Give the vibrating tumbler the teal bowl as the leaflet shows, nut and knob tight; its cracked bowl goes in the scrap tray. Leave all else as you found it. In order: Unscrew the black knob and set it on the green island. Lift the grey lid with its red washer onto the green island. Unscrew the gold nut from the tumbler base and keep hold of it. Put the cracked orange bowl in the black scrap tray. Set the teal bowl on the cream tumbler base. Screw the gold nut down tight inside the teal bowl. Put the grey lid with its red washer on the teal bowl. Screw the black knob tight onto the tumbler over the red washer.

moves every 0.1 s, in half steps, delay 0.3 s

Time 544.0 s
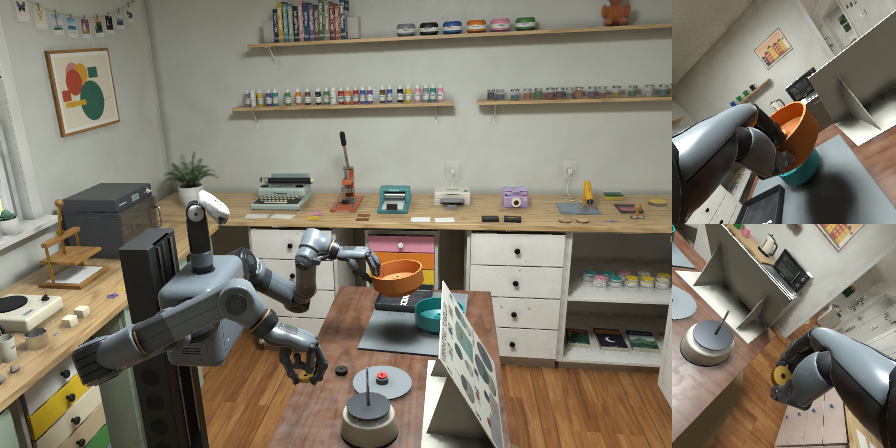C518 R477672509511599491599489498022t517526624i525566625m506563624r486543556e365664518 L521686665551586491415551511000t517462623i524447624m506449623r487445620e456730722

L523516602502476500500
L524516604502476500500
L528518605502476500500
L527520602502476502500
L521524582502480502500
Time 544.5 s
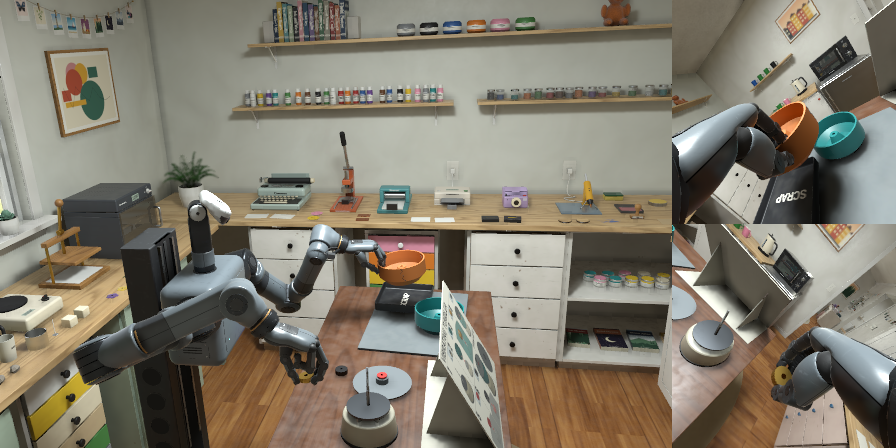C518 R477673509511599491599489498022t516526624i525565624m506563624r486543556e365664518 L528690693549587503413549493000t517462623i524447624m506449623r487445620e446733729

L514530558502486500500
L508532531500492498500
L502532512
L500524502
L500514500
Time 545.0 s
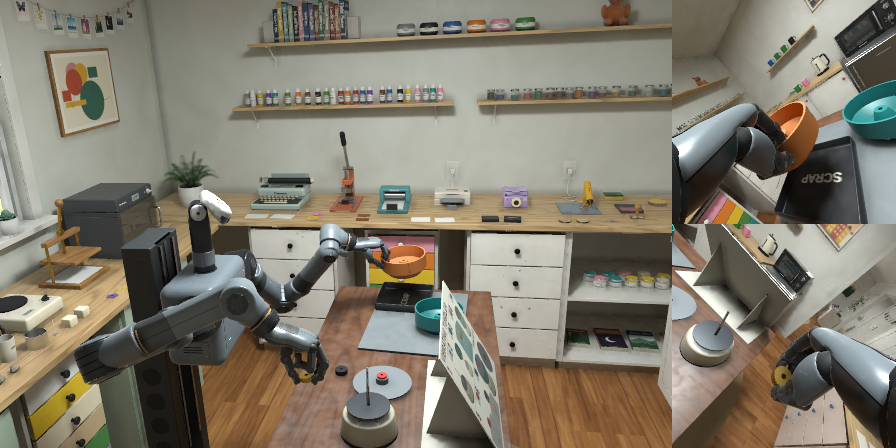C518 R478672509511599491599489498022t516526624i525565624m506563624r486543556e365664518 L534696715546588512415548479000t517462623i524447624m506449623r487445620e439734732

hold
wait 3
L500502500502500498500
L498502500e501494508
L496500499
hold
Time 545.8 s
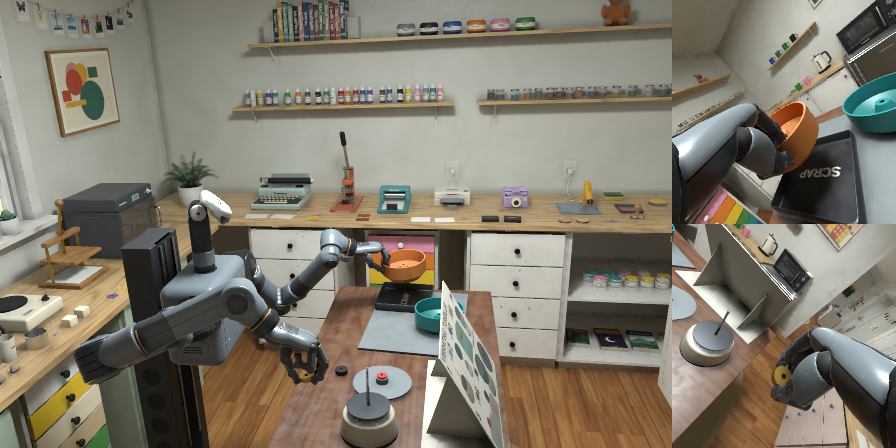C518 R478672509511599491599489498022t516526624i525565624m506563624r486543556e365664518 L534700716547588512415548478000t517462623i524447624m506449623r487445620e435737732

hold
Rt503516496
L500502500
L502510500500500502500
L502520498497500506500t507461477i498523488m500510494r500503499
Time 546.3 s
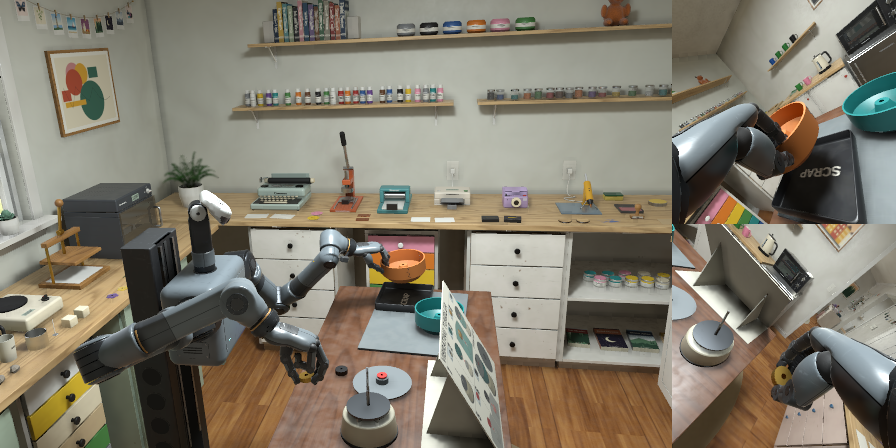C518 R478672509511599491599489498022t516526624i525565624m506563624r486543556e365664518 L533700716547587512415548478000t517462623i524447624m506449623r487445620e435736733

L504536497496500512500
L507550495496500516500
L506558497498500514500
L504556499499500508500
L500550500
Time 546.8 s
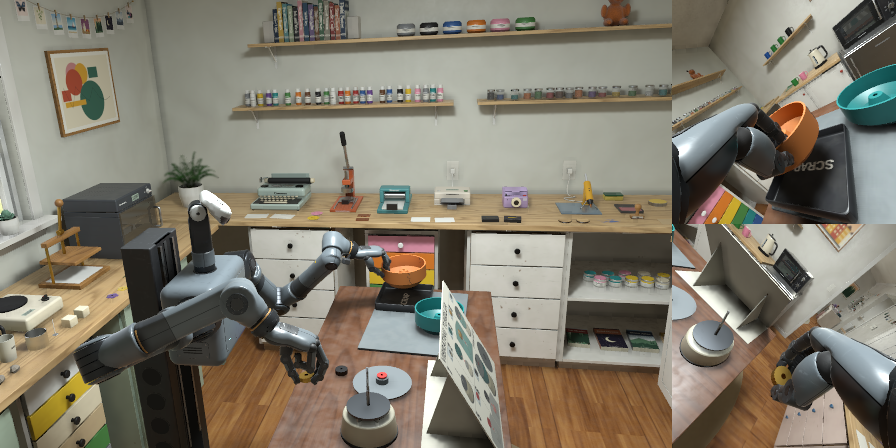C518 R478672509511599491599489498022t516526624i525565624m506563624r486543556e365664518 L534705715541591511412542477000t517462623i524447624m506449623r487445620e435737732

L498542500
L500534500
L500526500
L500516502
L500510502
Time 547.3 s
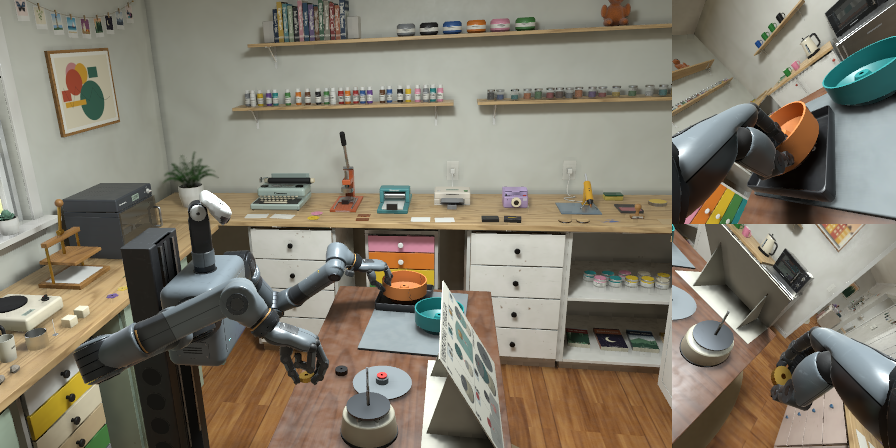C518 R478672509511599491599489498022t516526624i525565624m506563624r486543556e365664518 L534718715536593510410537477000t517462623i524447624m506449623r487445620e430740731

hold
L500504500
hold
hold
Lt504475489i499514494m500507496r500502499
L502504500t501496498i500503499m500501499r500501500
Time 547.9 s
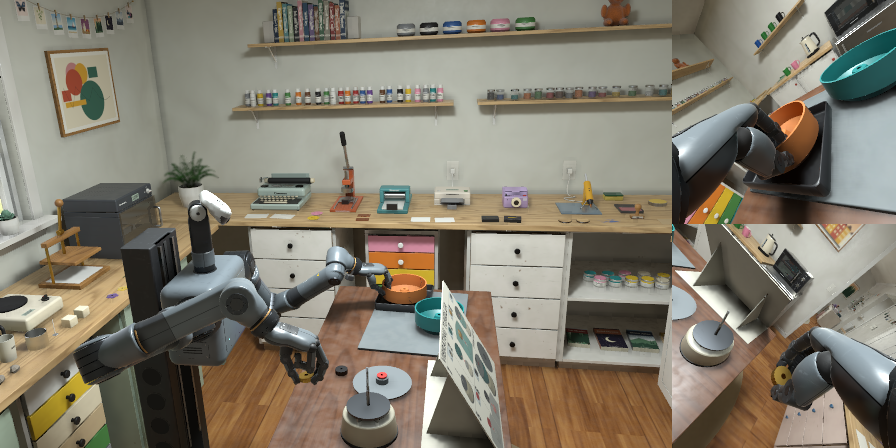C518 R478672509511599491599489498022t516526624i525565624m506563624r486543556e365664518 L534721715536593510410537477000t517462623i524447624m506449623r487445620e427741730

Lt500501500i500499500m500499500r500499500
Lt500501500i500499500m500498500r500498500
Lt500501500i500498500m500498500r500497500
Lt500502500i500498500m500498500r500497500
Lt500507500i501491500m500492501r499492500
L502504502500500502500t499514500i501486499m500486501r499489501
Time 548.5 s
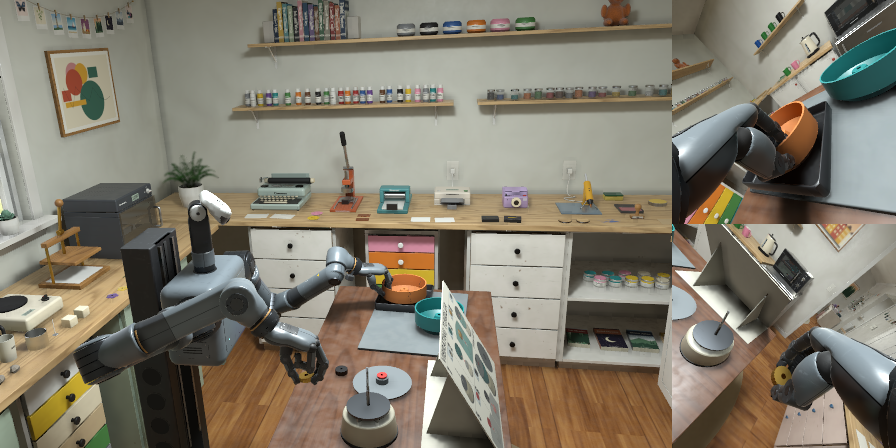C518 R478672509511599491599489498022t516526624i525565624m506563624r486543556e365664518 L534721715536593510410538477002t517465623i524445625m506447623r487444620e427741730

Lt499516500i502483499m500483501r498483501
Lt500510501i501488500m500486501r499488501
Lr499494500
L500502500
hold
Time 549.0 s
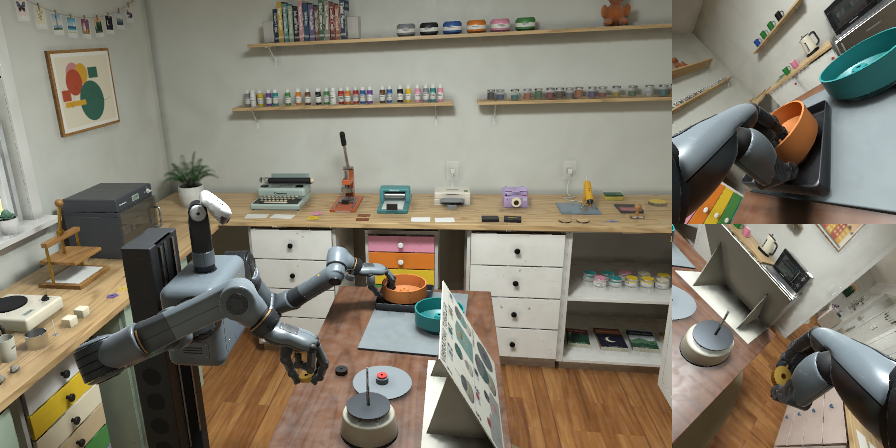C518 R478672509511599491599489498022t516526624i525565624m506563624r486543556e365664518 L534721715535593510410537477033t517479623i526429624m506431624r485428621e428741730

hold
L500500502
L500490502
L500476500
L502460500
L502448500
L502440500e545472510
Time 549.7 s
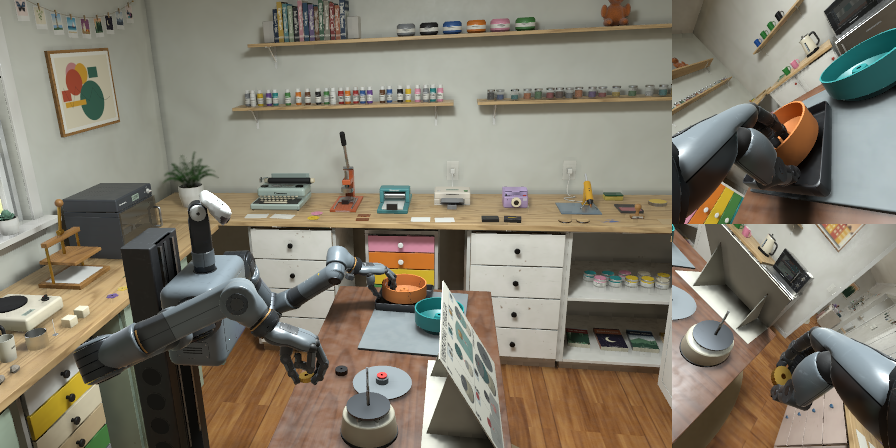C518 R478672509511599491599489498022t516526624i525565624m506563624r486543556e365664518 L534720715536593510410537477040t517482624i526425625m506425625r485425621e428741730

L508446487500504498500e547472508
L520462458501512496500
L533480432499518496500
L541492417499520496500
L542502413499520494500
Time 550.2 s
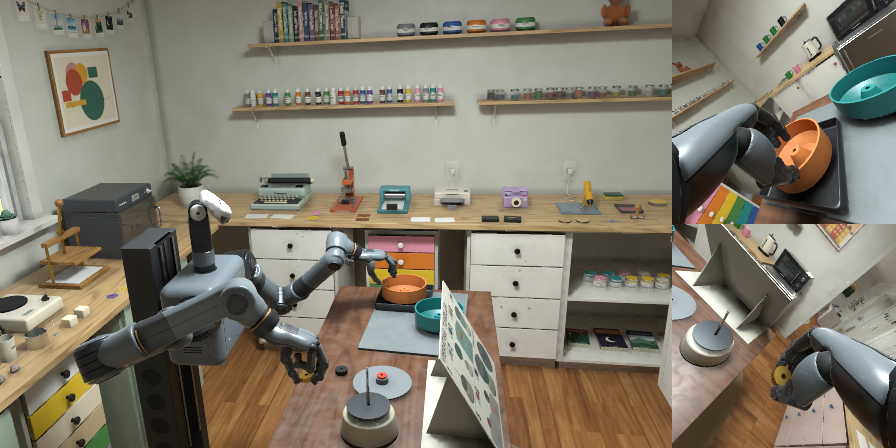C518 R478672509511599491599489498022t516526624i525565624m506563624r486543556e365664518 L535706713536593509410538478040t517482624i526425625m506425625r485425621e438735732

L542504411499522494500
L542502413499522494500
L540502415499522494500
L537504420499520494500
L531506436499516496500
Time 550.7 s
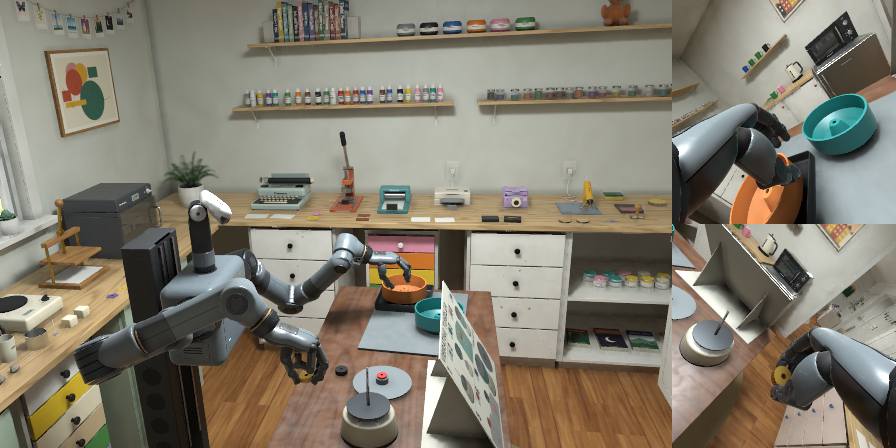C518 R478672509511599491599489498022t516526624i525565624m506563624r486543556e365664518 L546703692541591502409541495040t517482624i526425625m506425625r485425621e449733726

L524512453499512496500
L513518476
L503518492
L500516500
L502510502
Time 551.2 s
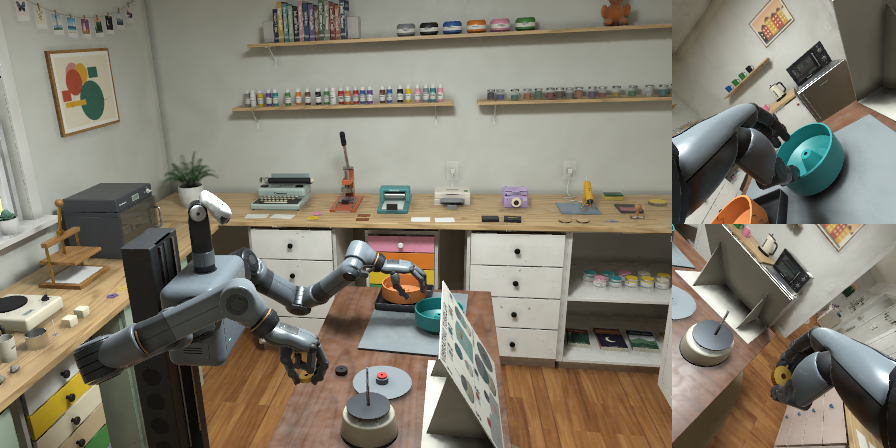C518 R478673509511599491599489498022t516526624i525565624m506563624r486543556e365664518 L555704672545589495411545509040t517482624i526425625m506425625r485425621e457731719

L502506502
hold
hold
L500512502t500495500i500504500m500504500r500504500
L499522504t500489498i500505499m500503499
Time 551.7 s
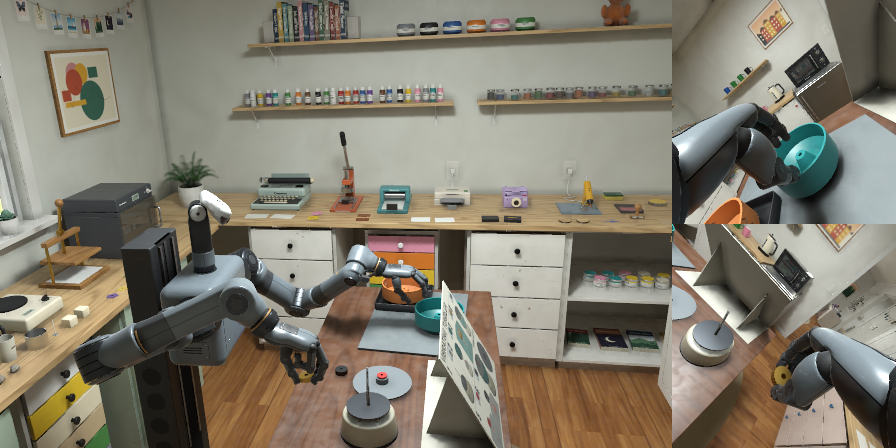C518 R478672509511599491599489498022t516526624i525565624m506563624r486543556e365664518 L555706671545589494411546509040t517482624i526425625m506425625r485425621e456732719

L499536504502500500500t500497500i500501500m500502500r500502500
L499544504t500494499i500503500m500502500r500501500
L499544504t501485496i499508498m500505499r500501500
L501538504t500499500i500501500m500501500
L502534502t500507501
L500528500t499511502
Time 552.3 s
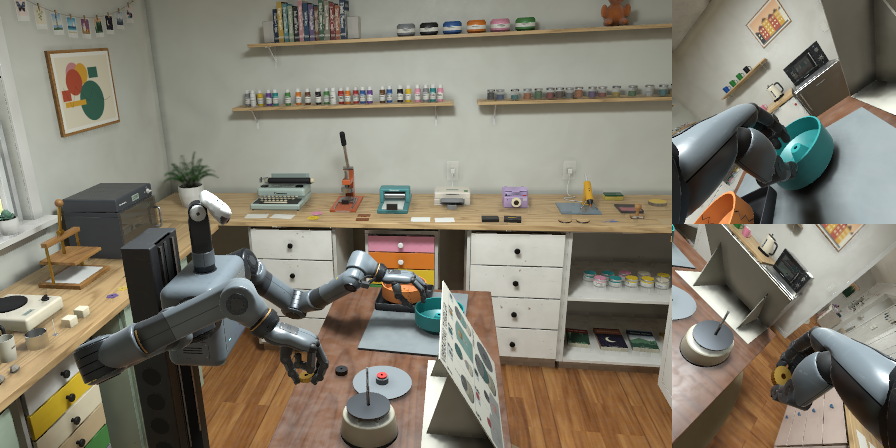C518 R478672509511599491599489498022t516526624i525565624m506563624r486543556e365664518 L555713672545589495411545510030t517475623i526429624m506428624r485428621e452735719

L500524500
L500520500
L500516502
L502510502
hold
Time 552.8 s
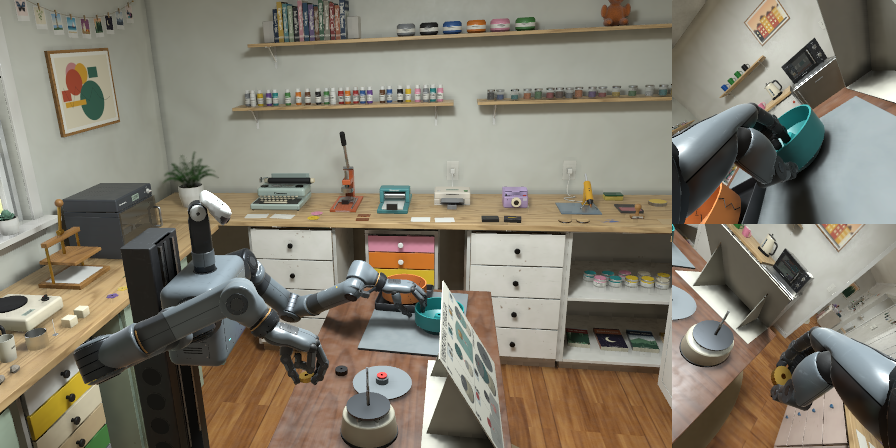C518 R478672509511599491599489498022t516526624i525565624m506563624r486543556e365664518 L555720672545589495411545510030t517476623i526430624m506430624r485429621e448738720

hold
hold
Lt500495500i500504500m500504500r500505500
hold
Lt500495500i500504500m500504500r500505500
Lt500496500i500504500m500504500r500505500
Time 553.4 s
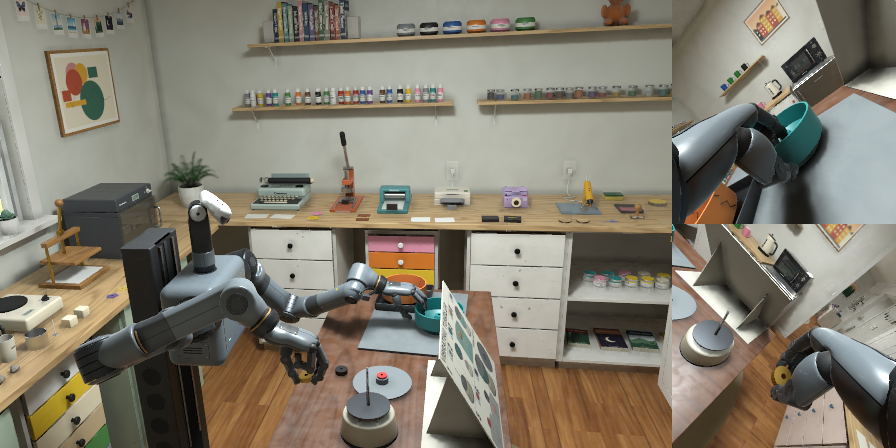C518 R478672509511599491599489498022t516526624i525565624m506563624r486543556e365664518 L555722672545589495411545510031t517477623i526430624m506430624r485429621e447738720

Lt500497500i500504500m500504500r500505500
Lt500497500i500504500m500505500r500505500
Lt500496500i500504500m500505500r500505500
Lt500496500i500504500m500505500r500505500
Lt500496500i500504500m500505500r500501500
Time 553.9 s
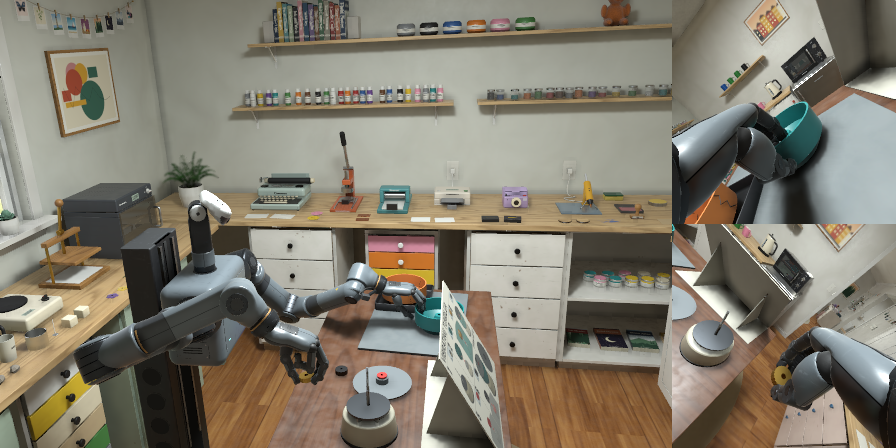C518 R478672509511599491599489498022t516526624i525565624m506563624r486543556e365664518 L555722672545589495411545510017t517470623i525437624m506437624r486438621e447738720

Lt500496500i500504500m500505500r500499499
Lt500496500i500504500m500505500
Lt500501500i500505500m500505500
Li500505500
Lt500498500i500501500m500501500
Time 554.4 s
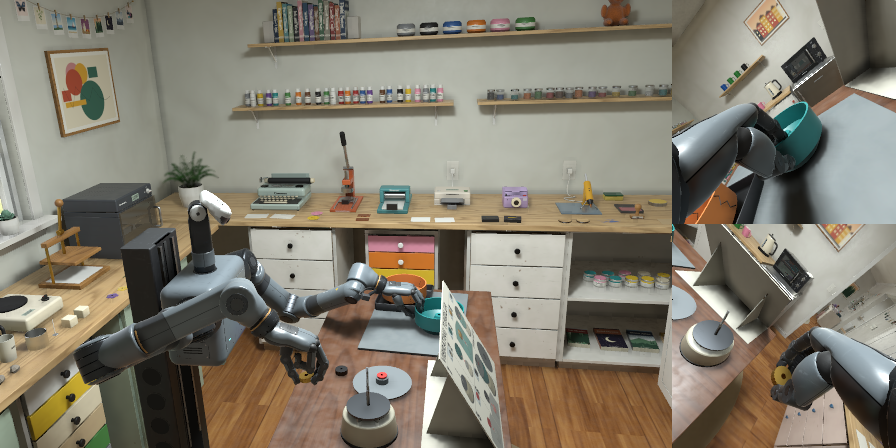C518 R478672509511599491599489498022t516526624i525565624m506563624r486543556e365664518 L555722672545589495411545510005t517465624i524442625m506444625r486440621e447738720

Lt502480493i499508496m500504497r500501500
Lt504467486i499515493m500507496r500503499
Lt504468484i499516492m500509495r500504499
L500502500t505470486
L500496500m500510495r500504499
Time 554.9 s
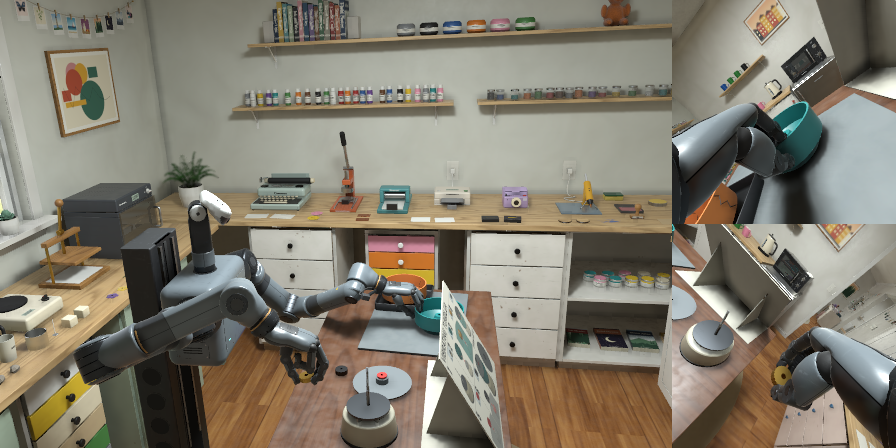C518 R478672509511599491599489498022t516526624i525565624m506563624r486543556e365664518 L555722672545589495411545510000t517463623i524446624m506447625r486439621e447738720

L500486500e511488508
L500472502r500504499e517484506
L500462502
L500446500t505469484i499517492r500504498
L500428500t506465481i498519491m500511494r500505498
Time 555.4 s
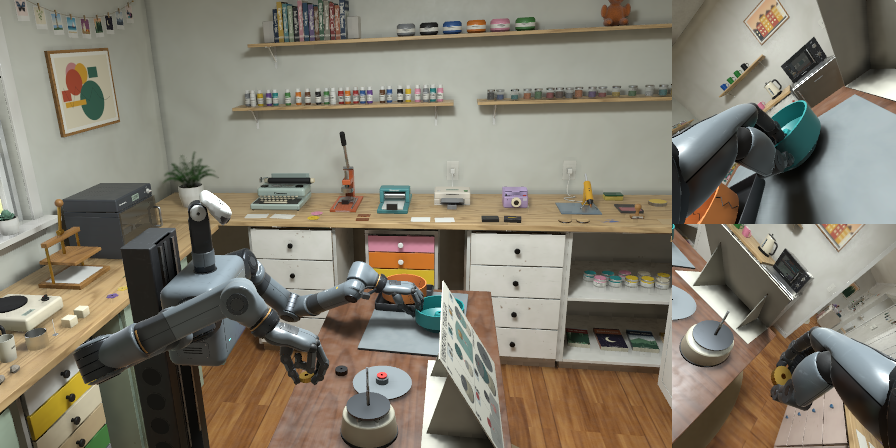C518 R478672509511599491599489498022t516526624i525565624m506563624r486543556e365664518 L555721672545589495411545510000t517462623i524446624m506447624r486440621e448737720

L494412497500502498500t506461478i498522489m500513493
L485406490500504500500t507460476i498523487m500513492
L467412477500508500500
L444428464500512500500
L427446456502514502500
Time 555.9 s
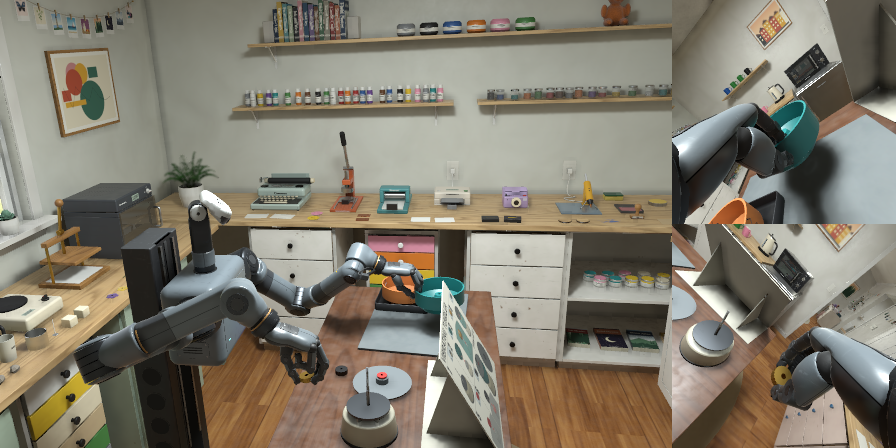C518 R478673509511599491599489498022t516526624i525565624m506563624r486543556e365664518 L554702672545589495411545511000t517461623i524446624m506447624r486441620e456731720

L420460449502516502500
L419470445502518502500
L419472441499518504500
L422474435499520504500
L427474430500522502500
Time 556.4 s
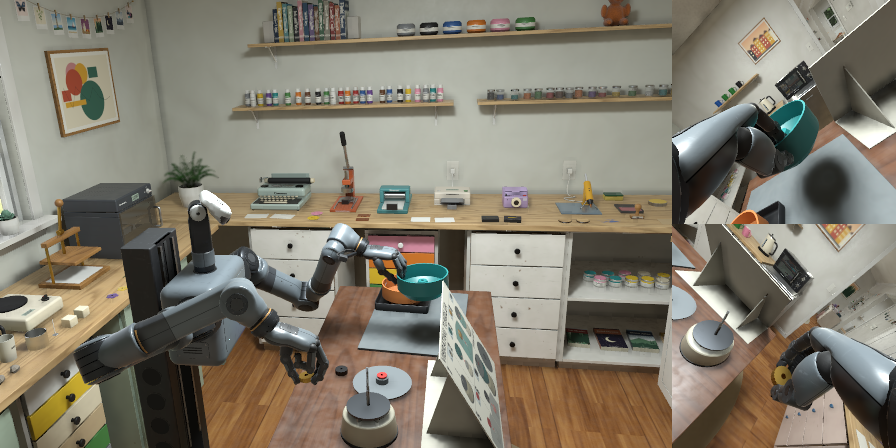C518 R478672509511599491599489498022t516526624i525565624m506563624r486543556e365664518 L537686660542590490413544522000t517461623i524446624m506447624r486441620e464726717

L434476423500524502500
L442478418500526502500
L451480413500528502500
L458480408500528500500
L462482404500528500500
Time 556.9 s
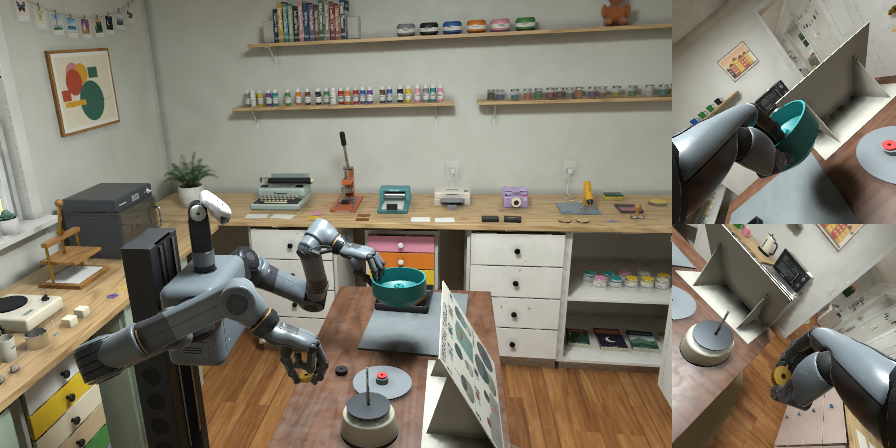C518 R478672509511599491599489498022t516526624i525565624m506563624r486543556e365664518 L518679641538591483417541539000t517460623i524446624m506447624r486441620e470723708

L471484403500530500500
L475486402498530500500
L477488400498530500500
L479488400498530500500
L479488398496528499500
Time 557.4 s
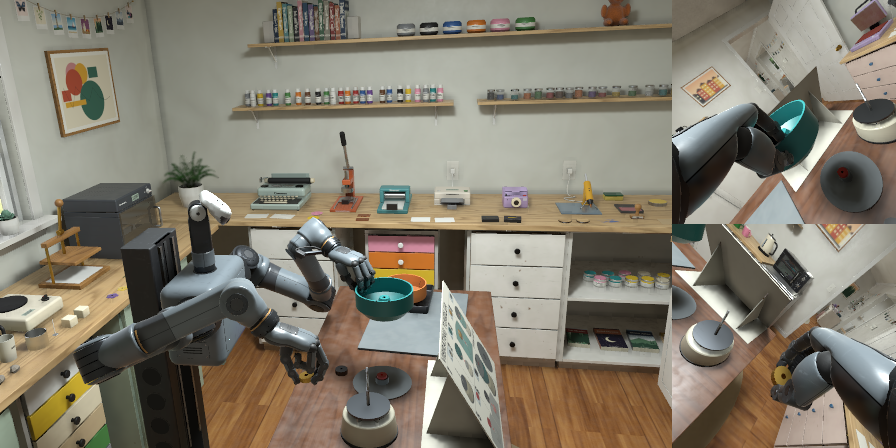C518 R478672509511599491599489498022t516526624i525565624m506563624r486543556e365664518 L508674615531592475430540560000t517460623i524446624m506447624r486441620e477716694

L479490400496522499500
L477494400498516498500t507462477i498523488r500505498e512454455
L477496398498510498500e516442468
L479498402e516434472
L481502413496502499500e512436471
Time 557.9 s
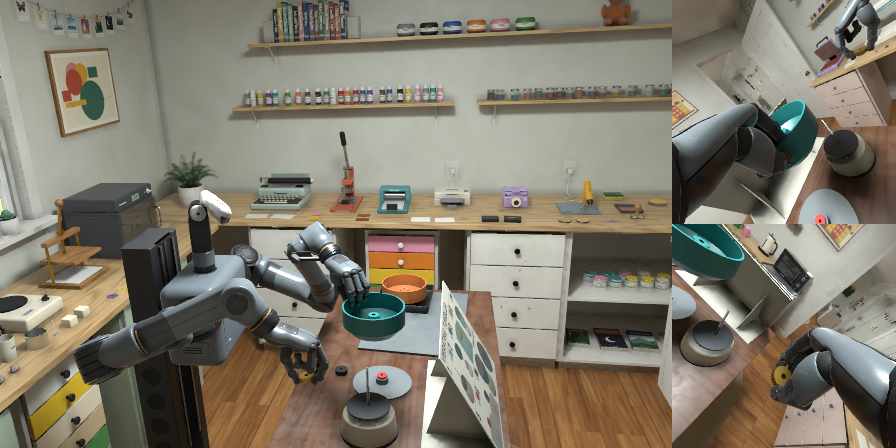C518 R478673509511599491599489498022t516526624i525565624m506563624r486543556e365664518 L502671587523592468446539574000t517460623i524446624m506447624r486441620e480709679

Rt501517495i499490497 L487502430e509444479
L494508455e504464484
L501514480
L508516499
L513512510
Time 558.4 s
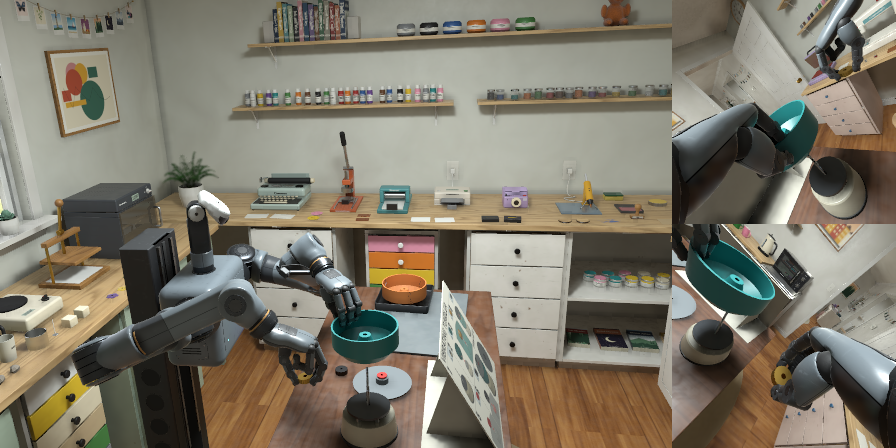C518 R477673508511599491599489498022t516526623i525566624m506563624r486543556e365664518 L496670563523592468449540576000t517460623i524446624m506447624r486442620e484693671

L516508516
hold
hold
hold
Rt503516496
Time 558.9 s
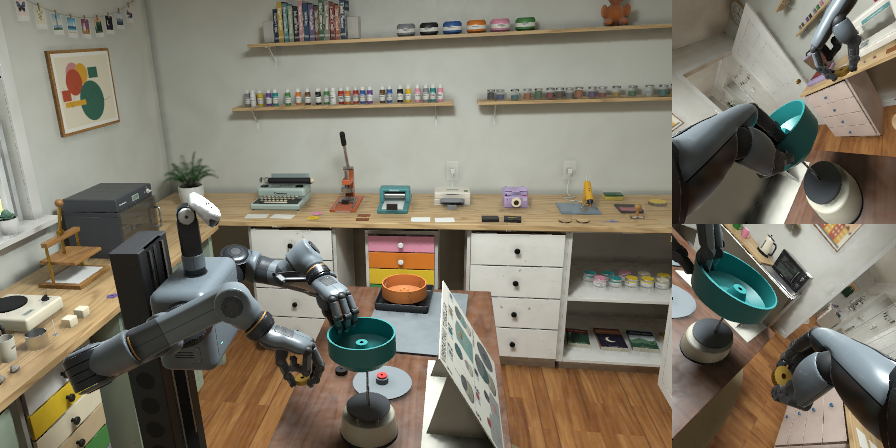C518 R476673508512599492599488498022t515526623i525566624m506564624r486543556e368662517 L494673560523592467449540576000t517460623i524446624m506447624r486442620e484694673

hold
hold
L495500493
L495500493
hold
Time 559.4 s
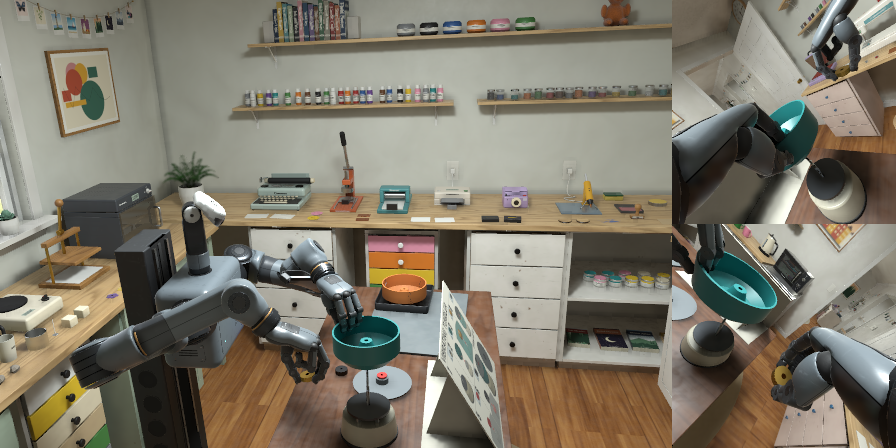C518 R478672510511599491599489498022t516526623i525566624m506564624r486543556e368662517 L496673562523592467449540576000t517460623i524446624m506447624r486442620e484694674

hold
hold
hold
L515510512
L511518508500500502500
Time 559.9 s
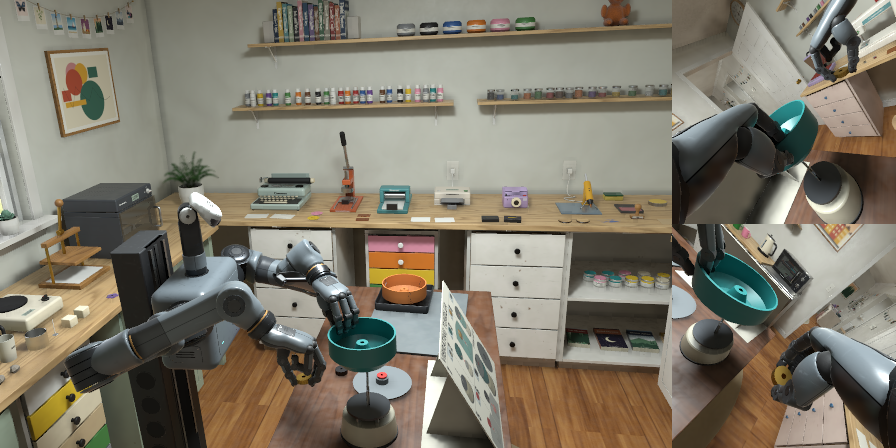C518 R476673508512599492599488498022t516526623i525566624m506564624r486543556e368662517 L494673559523592467449540576000t517460623i524446624m506447624r486442620e484694673

L507526505502500502500
L507528505502500500500
L505524505
L506520503500500500500
L505524505
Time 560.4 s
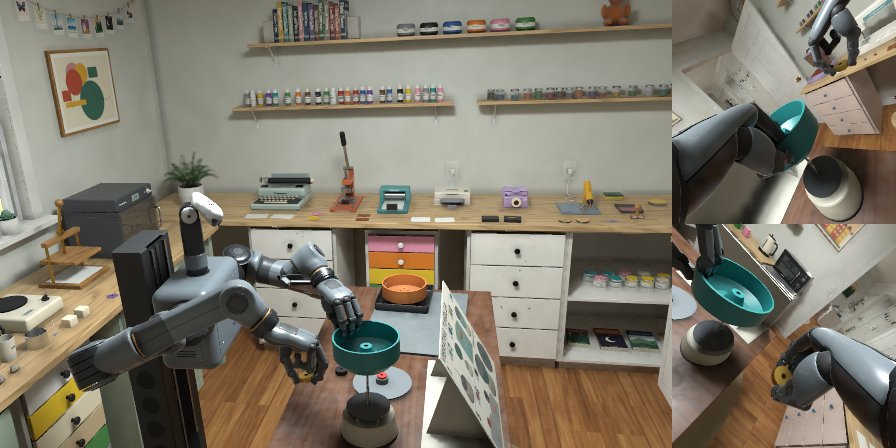C518 R477673509511599491599489498022t516526623i525566624m506564624r486543556e368662517 L496677561522592468448539576000t517460623i524446624m506447624r486442620e484696675

L503528504
L504532503
L504536503
L504532503
L504528503
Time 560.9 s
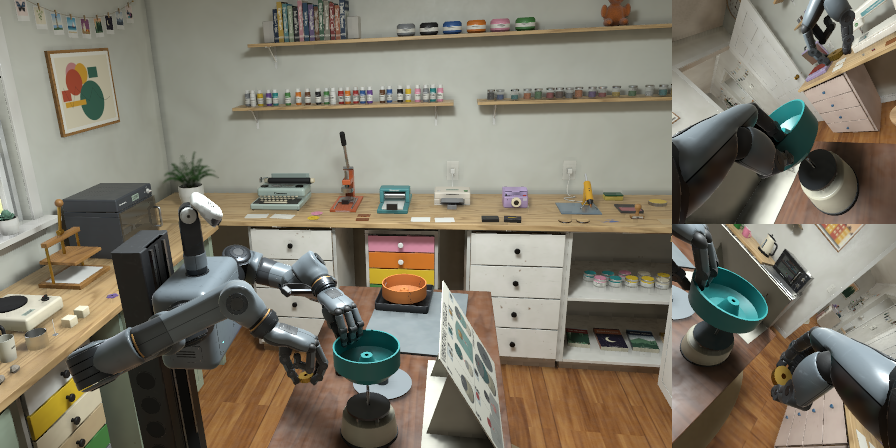C518 R477673509511599491599488498022t516526623i525566624m506564624r486543556e369662517 L497683562522592469448538576000t517460622i524446624m506447624r486442620e483700676

L504518503
L504510503
hold
hold
Lt506463478i498524487m500514492
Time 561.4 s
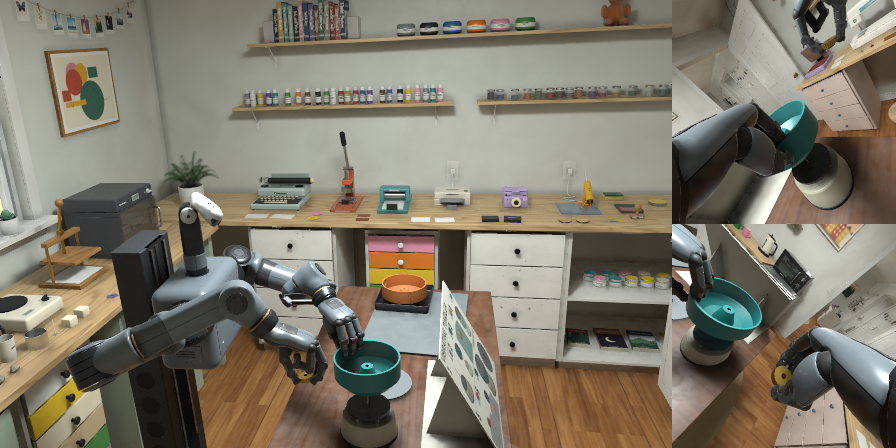C518 R477673509511599491599488498022t516526623i525566624m506564624r486543556e369662517 L497690561522592469448538576000t517460622i524446624m506447624r486442620e482704678

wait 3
L505502505
L507502507
L509502509
L509502509
hold
hold
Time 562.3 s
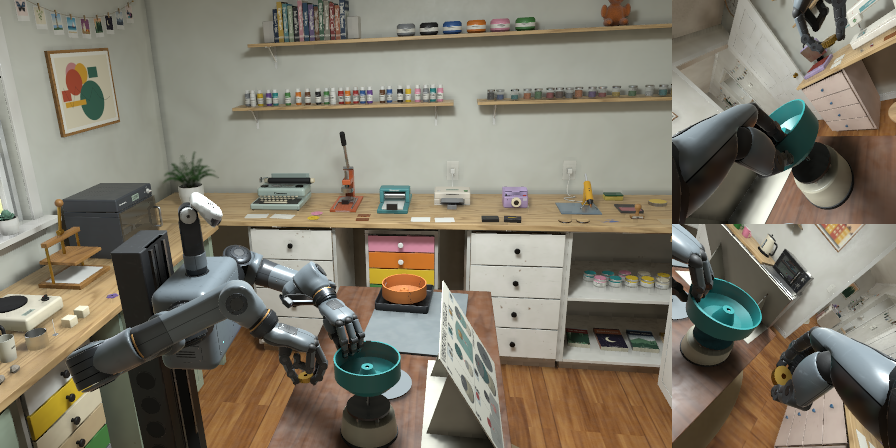C518 R477673509511599491599488498022t516526623i525566624m506564624r486543556e369662517 L497690562522592469448538577000t517460623i524446624m506447624r486441620e482704679

hold
L505500505
L507500505502498502500
hold
L505500505
hold
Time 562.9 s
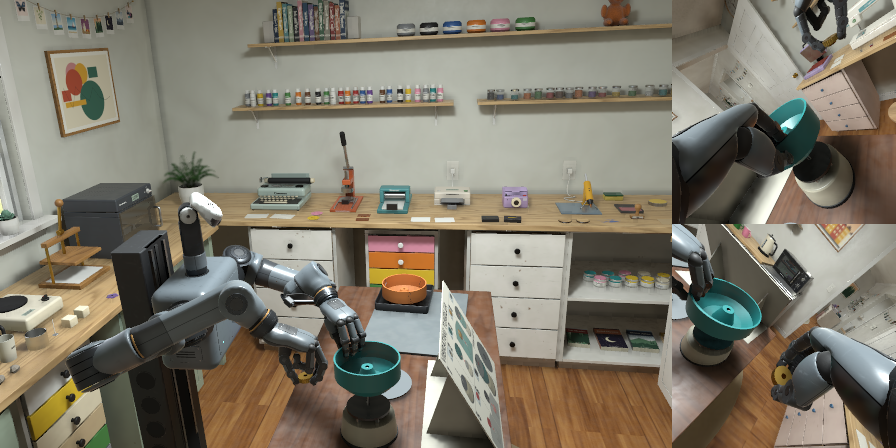C518 R477673509511599491599488498022t516526623i525566624m506564624r486543556e368662517 L498690562522592469449538577000t516461623i524447624m506447624r486440620e482704679

hold
L507506507500500500500
L507512507
L507516505
L505518505500498500500
L505520505t507463479i498522488m500515491r500507497
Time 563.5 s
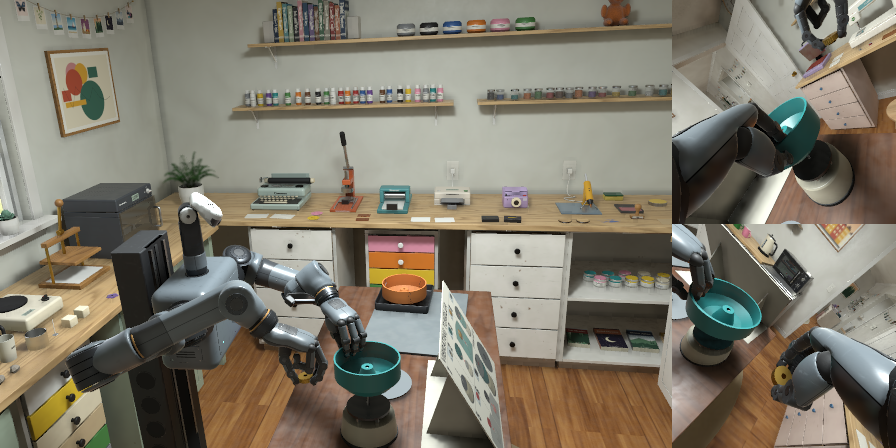C518 R477673509511599491599488498022t516526623i525566624m506564624r486543556e368662517 L498691563521593470449537577000t516460622i524447624m506447624r486440621e482704679

L505524505
Rt504516496m500494498 L505530505
L507534505
L507536505t507461476m500513493r500505499
L508538503
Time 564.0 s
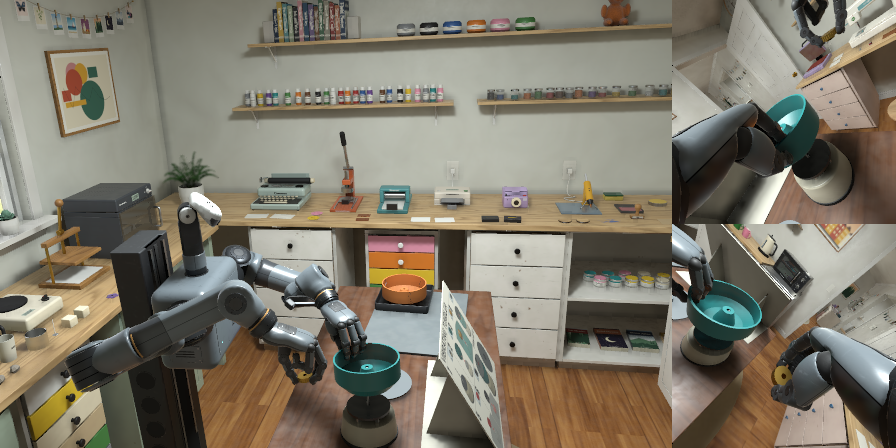C518 R477672509512599491599488498022t516526623i525566624m506564624r486543556e368662517 L498692563522592469449538577000t516460622i524447624m506447624r486440620e482705680

L510536503
Rt501517495m500496498
hold
hold
L510524501
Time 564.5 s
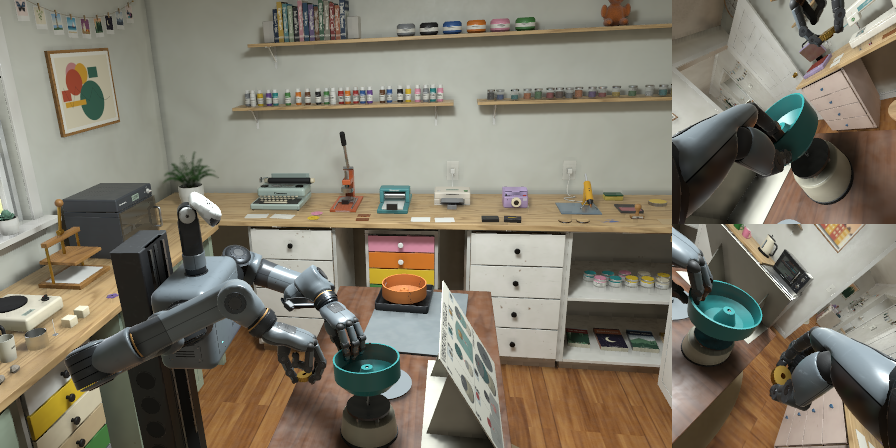C518 R476672510512599491599488498022t518526624i525566624m506563624r486543556e368662517 L498693563523592469449539577000t516457621i524445624m506445625r486438621e481706680

L510516501
L510506501
L510496501
L508488501
Rt501516496m500495498 L506484503
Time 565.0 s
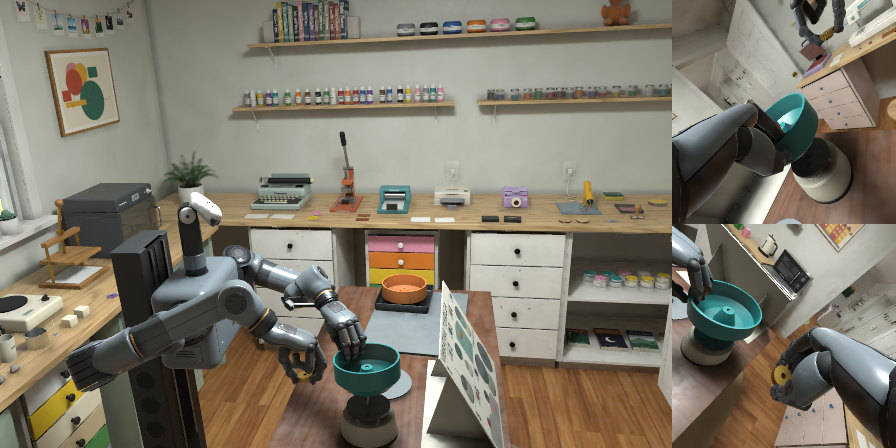C518 R477672509511599491599488498022t517526623i525566624m506563624r486543556e369662517 L498693563522593469449538577000t516458621i524445624m506445625r486438621e481706680

L504486503
L503492504t507464478r501509497
hold
L506500503
hold
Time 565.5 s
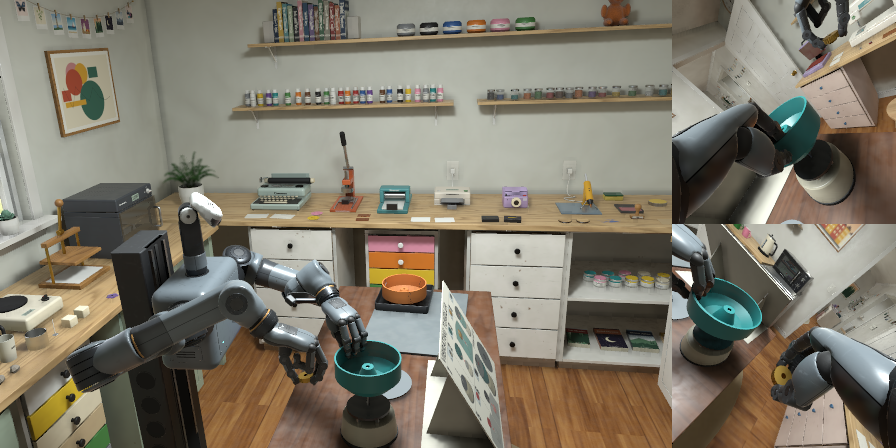C518 R477672509511599491599488498022t516526623i525566624m506564624r486543556e369662517 L498690563521593470448536577000t516458621i524445624m506445625r486437622e482704679

hold
L503506504
L501508504498500498500
L501510504
hold
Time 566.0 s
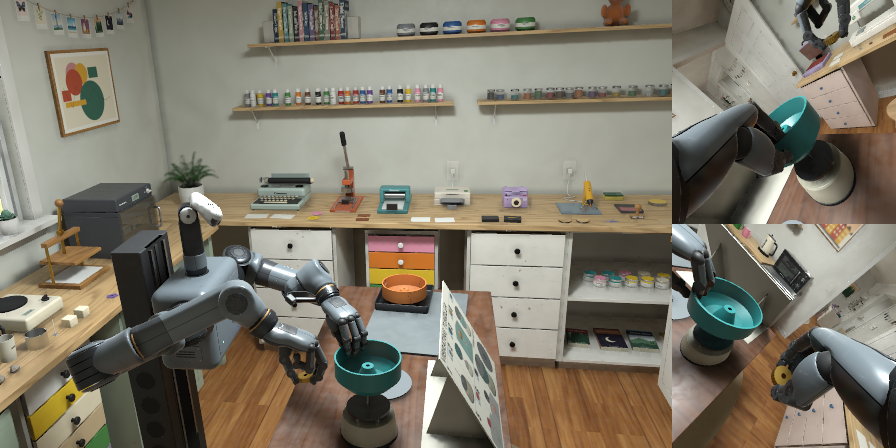C518 R477673509511599491599488498022t516526623i525566624m506564624r486543556e369662517 L498690563521593470448536578000t516458621i524445624m506445625r486437622e482703679

L504504503498498500500
hold
hold
hold
L504506503
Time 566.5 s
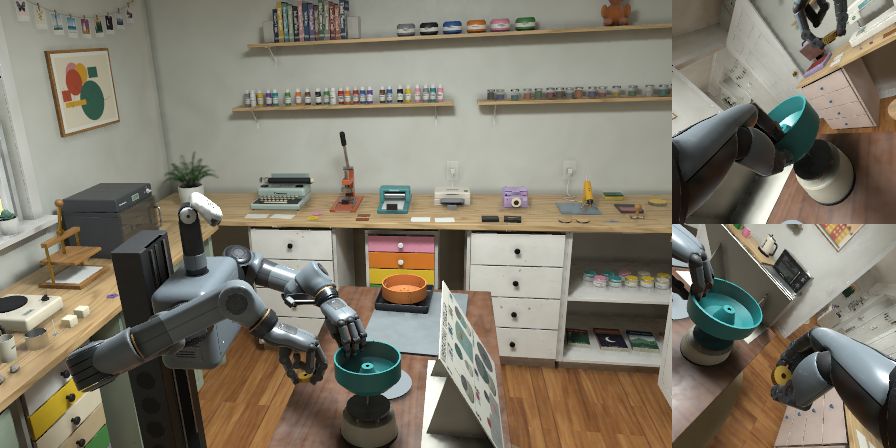C518 R477673509511599491599488498022t516526623i525566624m506564624r486543556e369662517 L498691563522593470449538577000t516458621i524445624m506445625r486438622e482704679

L504508503502500502500
L504512503
L504512503502500502500
L504516503
L504516503
L504518503
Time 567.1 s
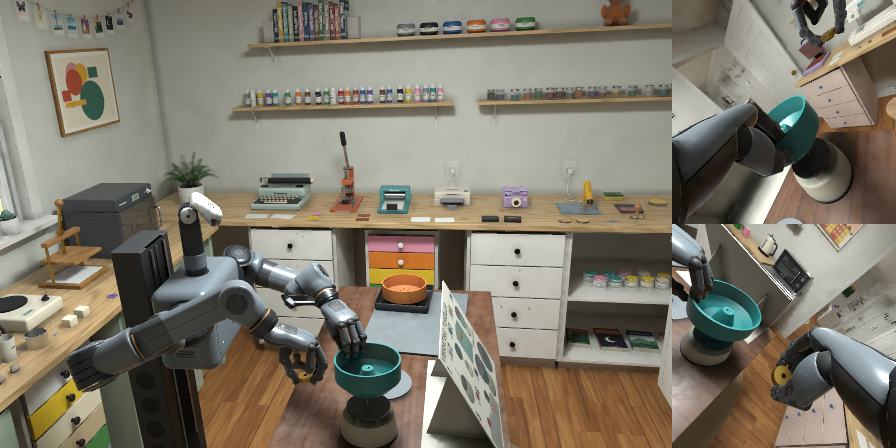C518 R477673509511599491599488498022t516526623i525566624m506564624r486543556e369662517 L498693563521593471448536578000t516458621i524445624m506445625r486438622e482705679

L504518503
L504520503
L504516503
L504510503
L504508503
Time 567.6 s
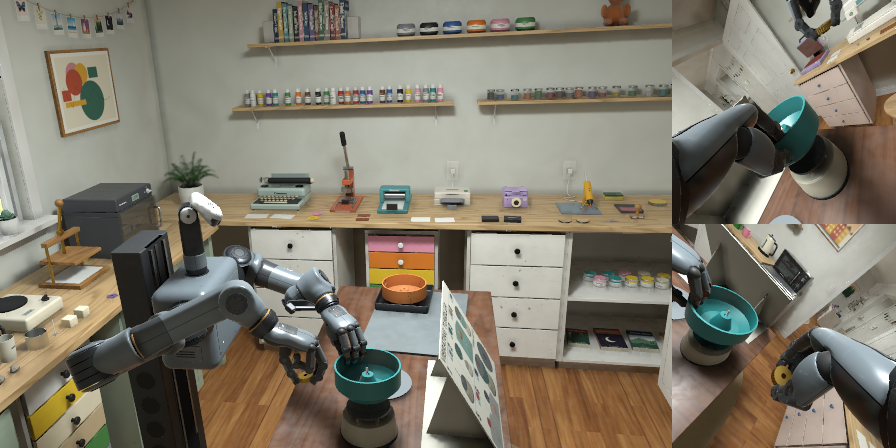C518 R477673509511599491599488498022t516526623i525566624m506564624r486543556e369662517 L498697563521594471448535578000t516458621i524445624m506445625r486438622e481707680

hold
hold
hold
L504508503e504478468
L504516503e502482470
